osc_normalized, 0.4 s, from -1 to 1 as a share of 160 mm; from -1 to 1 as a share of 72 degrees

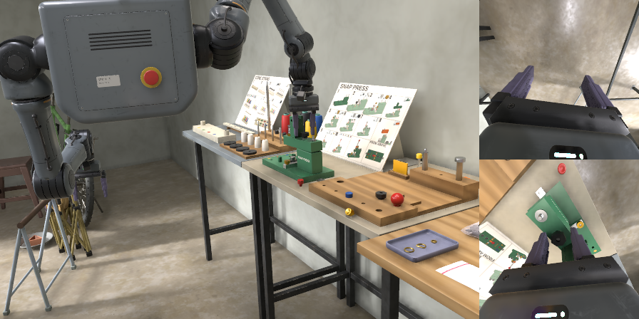R 261 -533 954, 0 1 -100, 22 98 1, 44. L 469 220 759, 0 0 -100, 0 100 0, 94. Base. Camera -1126 -71 1268, 95 -16 -26, -19 -98 -7

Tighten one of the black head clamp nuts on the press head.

[-0.026, -0.006, 0.113, 0.003, -0.006, 0.612, 0.07, 0.000, 0.000, 0.000, 0.000, 0.000, 0.000, -1.00, 0.000, 0.000, 0.000]
